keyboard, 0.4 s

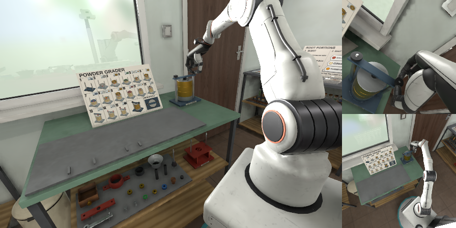R 142 209 1062, -2 100 4, -53 -4 84, 12, tips 24 44 154, 25 90 157, 9 64 89, -14 61 79, -31 59 73. Base. Camera 392, -2 43 90, 100 6 0

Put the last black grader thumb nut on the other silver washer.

> d1 r1 s1 e1 z3 thumb -1 -7 2 index -1 8 3
